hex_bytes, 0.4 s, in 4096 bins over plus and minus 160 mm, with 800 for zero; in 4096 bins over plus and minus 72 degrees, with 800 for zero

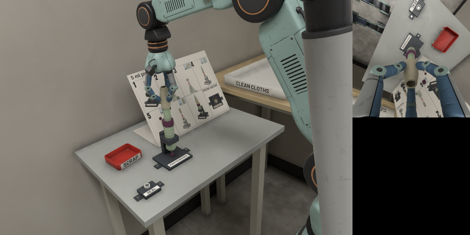R -72 346 828, 1 100 0, -70 1 71, 24, tips 0 -20 146, 17 10 146, -19 11 146. Base. Camera 1351, -4 46 89, 100 10 0

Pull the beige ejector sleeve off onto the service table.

7767D25117FB801888ECC8007C481F8408278317AF82D82F800800800
